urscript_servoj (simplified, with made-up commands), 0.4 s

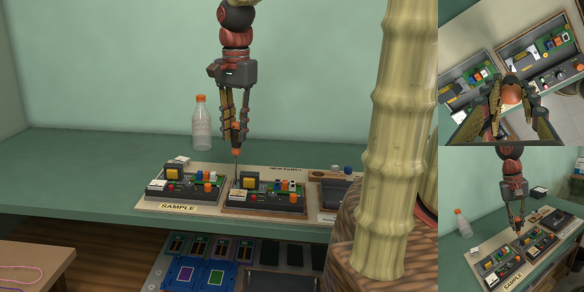R joints -17 21 32 88 0 38 66, 582 169 1056, 0 0 -100, -76 -66 1, 26. Torso joints 395. Base. Camera -277 392 1375, 91 -19 -37, -21 -98 -1
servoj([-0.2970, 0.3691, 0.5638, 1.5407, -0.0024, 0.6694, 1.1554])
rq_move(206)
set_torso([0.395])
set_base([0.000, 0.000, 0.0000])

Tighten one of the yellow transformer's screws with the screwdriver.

servoj([-0.2994, 0.3731, 0.5697, 1.5387, 0.0012, 0.6577, 2.0505])
rq_move(223)
set_base([0.000, 0.000, 0.0001])
